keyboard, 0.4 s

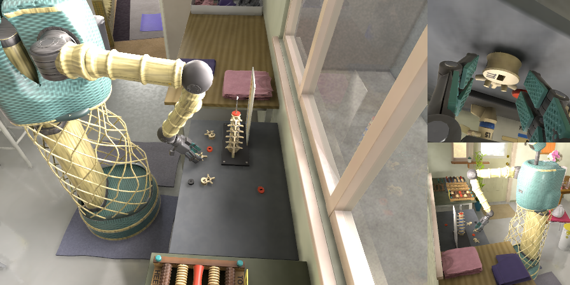R -89 1138 998, 64 77 7, -11 0 99, 61. Base. Camera 1171, 0 72 69, 100 0 0

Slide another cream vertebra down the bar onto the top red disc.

> d1 f1 w1 x25
